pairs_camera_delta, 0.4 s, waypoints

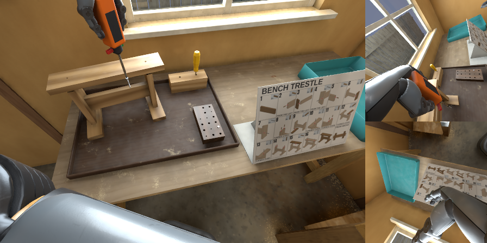R 570 -145 385, 26 -78 57, 0 59 81, 90, tips 17 -7 124, 28 99 125, 6 100 124, -17 101 121. L -176 -225 400, 2 59 81, -58 67 -47, 35, tips 16 -21 123, 26 -73 124, 6 -73 125, -14 -67 121. Base. Camera 1461, 0 -60 -80

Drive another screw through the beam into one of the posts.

R: position x=+0 y=+0 z=+0 grip=+1 thumb thumb_x=+0 thumb_y=+0 thumb_z=+0 index index_x=+0 index_y=+0 index_z=+0 middle middle_x=+0 middle_y=+0 middle_z=+0 ring ring_x=+0 ring_y=+0 ring_z=+0 | L: position x=-158 y=-46 z=+1 rotation rx=-0.4 ry=-15.2 rz=-20.7 grip=-15 thumb thumb_x=+6 thumb_y=-42 thumb_z=-17 index index_x=-2 index_y=+23 index_z=-7 middle middle_x=+0 middle_y=+21 middle_z=-9 ring ring_x=+0 ring_y=+0 ring_z=+0 | base forward=+0 left=+0 turn_left=+0.0
